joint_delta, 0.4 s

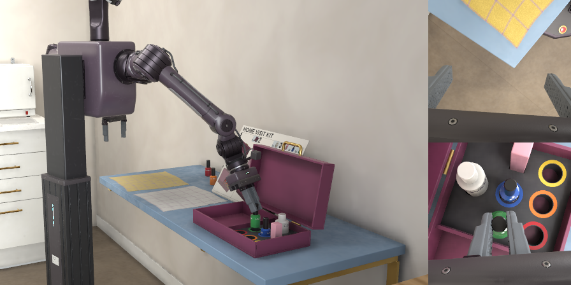R joints 77 125 -120 100 -31 -24 143, 128 -711 99, 6 -49 -87, -99 -13 0, 15. L joints 114 75 -129 139 -75 -8 76, 296 269 181, 0 0 -100, -96 -27 0, 110. Torso joints 814. Base. Camera -1158 -1817 607, 70 70 -18, 71 -71 0

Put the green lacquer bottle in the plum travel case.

R500499499504500497502485 B500500500
